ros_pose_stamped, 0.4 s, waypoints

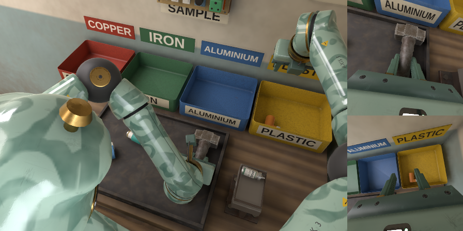R 733 -222 246, 51 8 -86, 17 -99 1, 49. L 483 -79 27, 74 7 -67, 9 -100 0, 30. Base. Camera 86 -189 711, 58 29 -76, 45 -89 0
right_pose: {position: {x: 0.7333, y: -0.2218, z: 0.2465}, orientation: {x: -0.960, y: -0.083, z: -0.267, w: 0.019}}
right_gripper: {position: 0.0486}
left_pose: {position: {x: 0.4827, y: -0.0786, z: 0.0275}, orientation: {x: -0.912, y: -0.043, z: -0.408, w: 0.018}}
left_gripper: {position: 0.0296}
base: {forward: 0.0000, left: 0.0000, turn_left: 0.000}

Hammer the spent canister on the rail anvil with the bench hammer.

right_pose: {position: {x: 0.7336, y: -0.2216, z: 0.2464}, orientation: {x: -0.960, y: -0.083, z: -0.267, w: 0.019}}
left_pose: {position: {x: 0.4827, y: -0.0810, z: 0.0581}, orientation: {x: -0.916, y: -0.032, z: -0.399, w: -0.006}}
left_gripper: {position: 0.0000}
base: {forward: 0.0001, left: 0.0000, turn_left: 0.000}
